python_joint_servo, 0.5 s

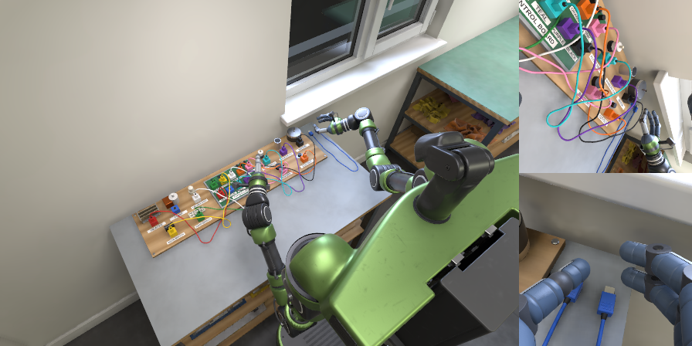R joints 32 36 59 61 -90 11, 762 -435 872, 89 16 -43, 29 -93 24, 23, tips 0 -21 145, 12 19 147, -12 19 147. L joints -7 -2 136 38 -50 144, 563 68 1027, 69 -37 -62, 45 -47 76, 126, tips 0 75 145, 12 -74 147, -12 -74 147. Torso joints 537. Base. Camera -51 446 1995, 51 -33 -79, -56 -83 -2
right.servo_j([0.562, 0.622, 1.027, 1.069, -1.572, 0.190])
right.gripper.move(0.023)
right.move_thumb(0.000, -0.021, 0.145)
right.move_index(0.012, 0.019, 0.147)
right.move_middle(-0.012, 0.019, 0.147)
left.servo_j([-0.125, -0.034, 2.373, 0.669, -0.872, 2.520])
left.gripper.move(0.126)
left.move_thumb(0.000, 0.075, 0.145)
left.move_index(0.012, -0.074, 0.147)
left.move_middle(-0.012, -0.074, 0.147)
torso.move(0.537)
base.move(0.000, 0.000, 0.000)

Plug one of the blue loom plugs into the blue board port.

right.servo_j([0.587, 0.701, 0.736, 1.071, -1.530, -0.028])
right.gripper.move(0.024)
right.move_thumb(0.000, -0.021, 0.146)
right.move_index(0.012, 0.020, 0.147)
right.move_middle(-0.012, 0.020, 0.147)
left.servo_j([-0.124, -0.032, 2.372, 0.669, -0.874, 2.520])
left.move_middle(-0.012, -0.075, 0.147)
